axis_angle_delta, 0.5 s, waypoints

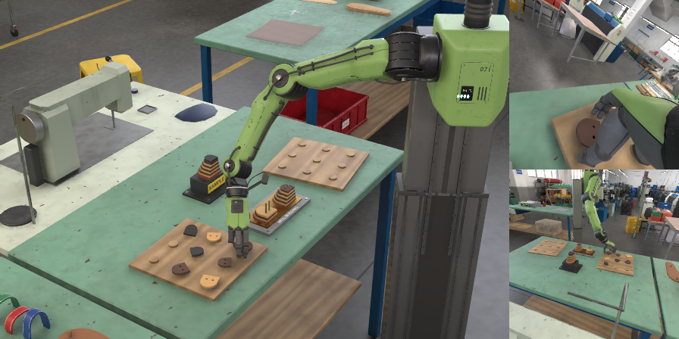R 131 -583 29, 3 -1 -100, 100 8 3, 69, tips 15 5 124, 23 89 125, 7 89 126, -10 40 66. Base. Camera 1891 -400 1283, -87 -7 -49, -8 100 -1

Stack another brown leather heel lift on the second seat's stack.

position: 0.0 0.0 0.0; rotation: 0.89 0.21 0.41 0.1; gripper: 5.4; thumb: 0.0 0.7 0.0; index: 0.0 -0.9 0.0; middle: 0.0 -0.9 0.0; ring: 0.0 0.0 0.0
base: 0.0 0.0 0.0
